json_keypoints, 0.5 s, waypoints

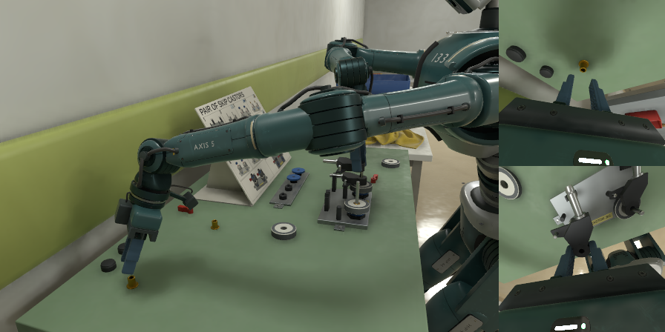R 267 101 996, -14 2 -99, -19 -98 1, 29. L 640 485 905, 30 26 -92, -65 76 1, 30. Base. Camera 213 946 1290, 34 -88 -34, -94 -35 -4
{"right": {"points": [283.5, 98.9, 1114.7, 271.8, 125.4, 995.7, 262.5, 77.6, 996.0]}, "left": {"points": [604.6, 454.2, 1015.3, 623.9, 504.1, 905.0, 656.2, 466.2, 904.8]}, "base": [0.0, 0.0, 0.000]}

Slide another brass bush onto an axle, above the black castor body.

{"right": {"points": [280.6, 104.8, 1098.4, 265.0, 116.4, 979.6, 262.6, 96.2, 979.6]}, "left": {"points": [604.5, 453.2, 1015.3, 623.8, 503.2, 905.1, 656.1, 465.3, 904.8]}, "base": [0.6, 0.3, 0.000]}
